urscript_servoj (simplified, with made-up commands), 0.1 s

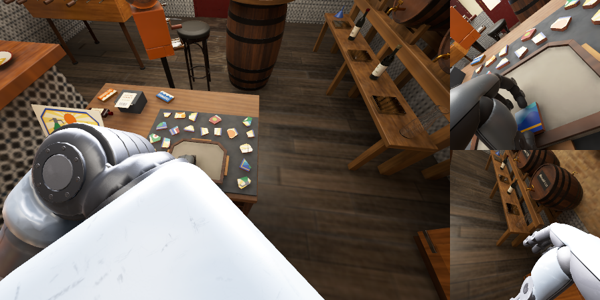R joints 70 78 -31 97 -101 92 -147, 560 -232 1346, 0 0 -100, 100 0 0, 96, tips 17 -13 122, 29 106 123, 6 107 125, -18 107 121. L joints -63 13 -10 130 -33 -48 73, 204 375 855, 2 1 -100, -61 -79 -2, 22, tips 18 -20 108, 26 -72 109, 6 -45 64, -14 -43 56. Torso joints 772. Base. Head 47 57. Camera 97 51 1513, 37 40 -84, 73 -68 0
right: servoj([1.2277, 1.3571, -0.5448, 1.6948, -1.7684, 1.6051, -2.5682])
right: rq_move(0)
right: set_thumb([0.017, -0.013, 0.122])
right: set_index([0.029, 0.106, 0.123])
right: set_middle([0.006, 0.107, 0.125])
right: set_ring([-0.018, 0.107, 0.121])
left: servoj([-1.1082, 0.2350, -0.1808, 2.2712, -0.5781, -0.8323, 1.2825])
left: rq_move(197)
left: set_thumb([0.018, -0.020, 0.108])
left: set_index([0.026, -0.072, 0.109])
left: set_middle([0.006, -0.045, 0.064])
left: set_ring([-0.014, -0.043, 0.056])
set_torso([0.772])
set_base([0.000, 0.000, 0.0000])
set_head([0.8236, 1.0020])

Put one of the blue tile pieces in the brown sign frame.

left: servoj([-1.1054, 0.2320, -0.1806, 2.2633, -0.5819, -0.8270, 1.2853])
left: rq_move(238)
left: set_thumb([0.019, -0.025, 0.107])
left: set_index([0.026, -0.067, 0.107])
left: set_ring([-0.013, -0.043, 0.056])
set_base([0.000, 0.000, 0.0001])
set_head([0.8226, 1.0018])
